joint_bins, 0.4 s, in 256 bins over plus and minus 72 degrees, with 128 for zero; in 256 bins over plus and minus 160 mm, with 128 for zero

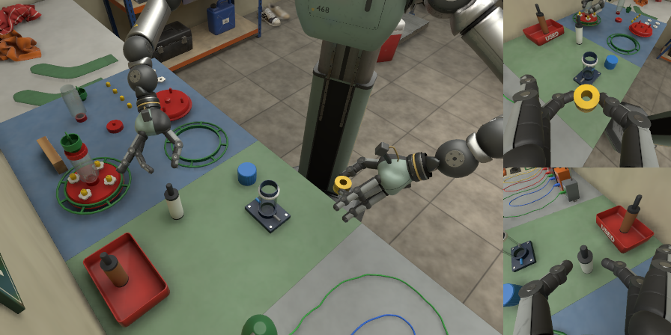R joints 40 66 -49 98 -37 3 154, 644 -283 166, 59 55 -59, 68 -73 0, 44, tips 0 -32 145, 23 101 131, 0 30 146, -23 103 129. L joints 33 58 -30 108 -64 14 139, 521 166 206, 19 -79 -58, -97 -24 1, 30, tips 0 24 144, 23 -84 143, 0 -24 147, -23 -84 143. Torso joints 833. Base. Camera 1077 196 862, -58 -29 -76, -45 89 0

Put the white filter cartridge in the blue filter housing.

130 119 126 121 128 124 124 66 128 133 128 128 128 128 128 123 128 128 128 128 128 128 128 128 128 128 128 31 128 128 128 128 128 128 128 128 128 128 128 128 128 128 128 128
